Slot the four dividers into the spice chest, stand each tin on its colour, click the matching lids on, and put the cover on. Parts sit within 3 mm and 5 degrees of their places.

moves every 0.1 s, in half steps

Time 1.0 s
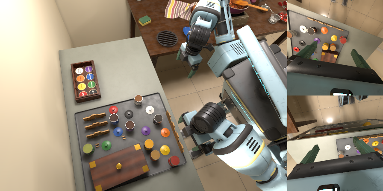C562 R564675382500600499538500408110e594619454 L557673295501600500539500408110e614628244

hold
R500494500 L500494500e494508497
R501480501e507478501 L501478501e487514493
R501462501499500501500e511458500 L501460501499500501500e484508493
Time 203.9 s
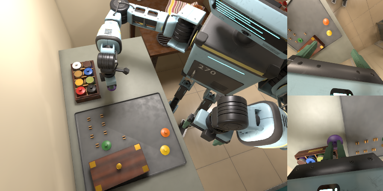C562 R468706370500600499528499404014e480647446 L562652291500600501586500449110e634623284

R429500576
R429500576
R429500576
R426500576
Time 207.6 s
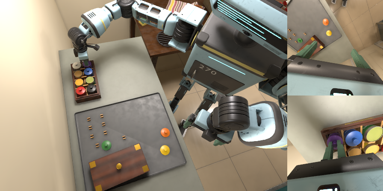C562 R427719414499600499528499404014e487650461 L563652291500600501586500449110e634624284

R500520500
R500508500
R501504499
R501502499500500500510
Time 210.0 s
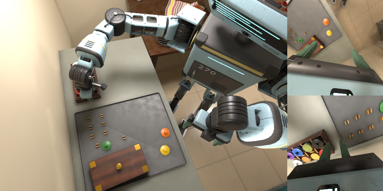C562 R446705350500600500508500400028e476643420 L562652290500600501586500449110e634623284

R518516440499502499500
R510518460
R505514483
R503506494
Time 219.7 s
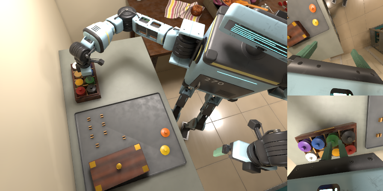C562 R439710382500600499528499404021e489655442 L587651269500600500595500468110e659623277

R580480449e504498507
R589492443e500502500
R590496442e496502493
R590500442e491498486
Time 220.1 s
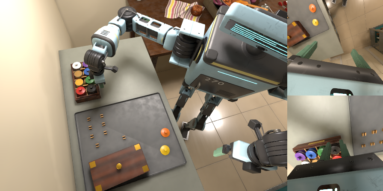C562 R458708370499600499528500404028e489655442 L587652269500600500595500468110e659623277

R593502442e487494479
R590502442e482494472
R591500440e479492467
R591502440e474490454
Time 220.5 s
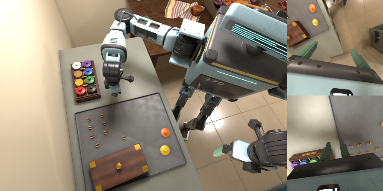C562 R478708358500600500528500404028e486654436 L587652269500600501595500468110e659623277

R590502442
R590500442
R590500442
R590500442
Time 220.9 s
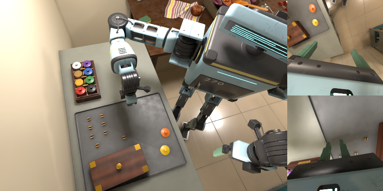C562 R497708345500600500528500404028e479651422 L587652269500600501595500468110e659624277

R590500442
R590500442e481478397
R590500442e489476389
R589500441e498476383
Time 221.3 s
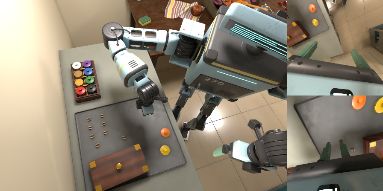C562 R517708332499600500528500404028e475646399 L587652269500600501595500468110e659623277

R590504442e506482380
R589506443e516486381
R589514443e526492382
R585524445e535500387
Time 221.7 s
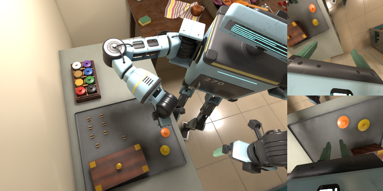C562 R536710319499600500528500404028e478643373 L587652269500600500595500468110e659623277

R572544455e535514404
R554556466e530524427
R530552479e520524458
R514542491
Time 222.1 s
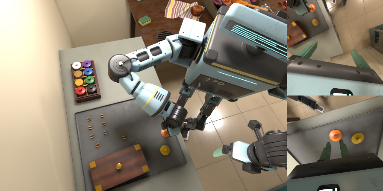C562 R546721313499600500528500404028e485647356 L587652269500600501595500468110e659623277

R504526498
hold
hold
hold
R500514500
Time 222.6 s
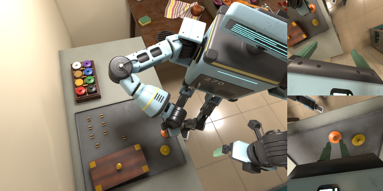C562 R546723313500600500528500404028e486648355 L587652269500600501595500468110e659623277

R503530500
R503544500501500499500
R500544500
R500532500
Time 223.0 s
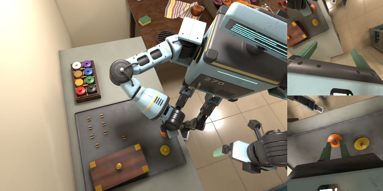C562 R547731313500600500528500404028e486653354 L587652269500600501595500468110e659623277

R500516500500500500472
R500508500
hold
hold
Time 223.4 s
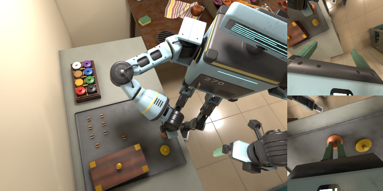C562 R547733313500600500528500404014e487654354 L587652269500600501595500468110e659623277

hold
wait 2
R499476501
R499446501
R492422503e488454516
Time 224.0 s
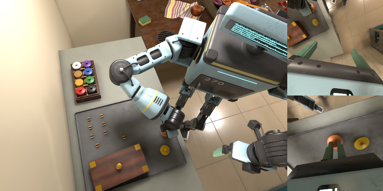C562 R547728313500600500528500404014e486652355 L587652269500600501595500468110e659623277

R482412510
R460416525
R440426537
R424448549500500500500
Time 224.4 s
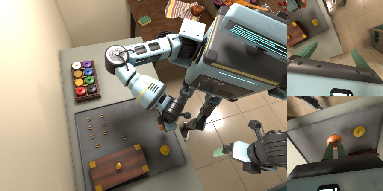C562 R539710318501600500528500404014e480643367 L588652269500600501595500468110e659624277

R414468554
R408486557
R407496558
R407498558
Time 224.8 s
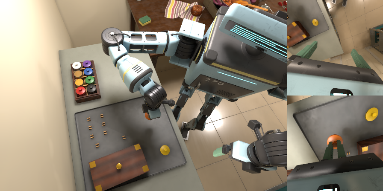C562 R520706330501600500528499404014e475645393 L587652269500600501595500468110e659624277

R407500558
R407500558500500503500
R407500558
R408500557
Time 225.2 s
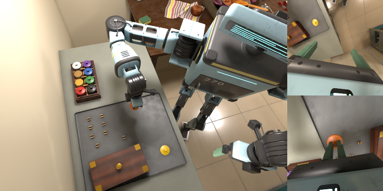C562 R500706343500600499528499404014e478649417 L587652269500600501595500468110e659624277

R406502557e525518581
R408502557e526520568
R408500557e525520559
R408498557e526516549
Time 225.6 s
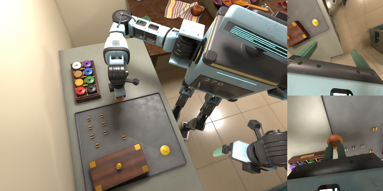C562 R480706355501600499528499404014e484654433 L587652269500600501595500468110e659624277

R407500558e523510540
R407502558e518508531
R407498558e513504521
R407500558e510506515
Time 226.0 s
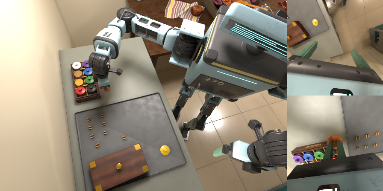C562 R459706368501600499528499404014e488655440 L587652269500600501595500468110e659623277

R407502558
R410500555
R407498558
R407500558e490500485
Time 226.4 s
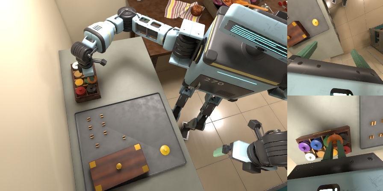C562 R439706381501600499528499404014e489655441 L587652269500600501595500468110e659624277

R408504554
R415508549
R425508545
R443514534
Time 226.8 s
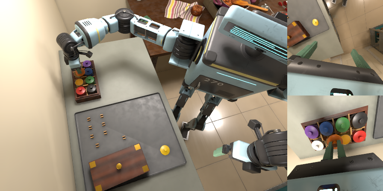C562 R421707393501600499528499404014e486654436 L587652269500600500595500468110e659624277

R461518521
R480514509
hold
hold
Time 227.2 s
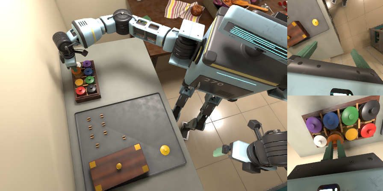C562 R416710396500600499528499404014e484653433 L587652269500600501595500468110e659624277

hold
R501518499
R503536497
R503536497
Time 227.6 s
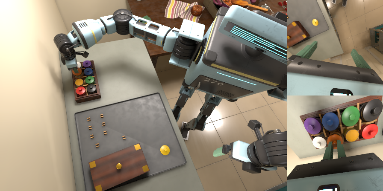C562 R417714396500600499528499404014e484653433 L587652269500600501595500468110e659624277

R501528499
R500520500
R500514500
R500506500
